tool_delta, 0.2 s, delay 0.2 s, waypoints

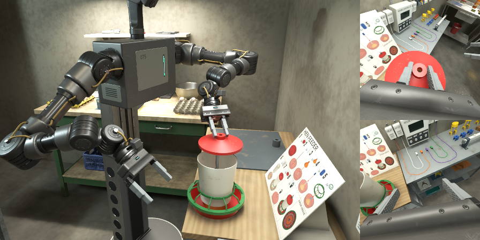R -71 466 650, 71 62 -33, -42 0 -91, 110. L 149 402 895, 16 58 -80, -98 0 -19, 35. Base. Camera 713, 0 36 93, 100 1 0

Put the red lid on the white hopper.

R500499499 L503511506499501500492 B500500500
